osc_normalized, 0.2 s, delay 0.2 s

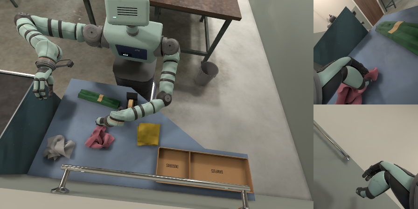R 584 -247 341, 75 16 -65, 63 13 76, 29, tips 12 19 104, 18 61 105, 3 61 105. L 575 -96 23, 0 -4 -100, -4 100 -4, 1, tips 13 -34 103, 17 -47 104, 4 -48 104. Base. Camera 809 156 875, -44 5 -90, -12 99 11

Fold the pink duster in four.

[0.000, 0.000, 0.000, 0.000, 0.000, 0.000, 0.27, 0.000, 0.000, 0.000, 0.000, 0.000, 0.000, 0.000, 0.000, 0.000, 0.005, 0.000, 0.062, 0.000, 0.000, 0.000, 0.99, 0.000, 0.000, 0.000, 0.000, 0.000, 0.000, 0.000, 0.000, 0.000, 0.000, 0.000, 0.000]
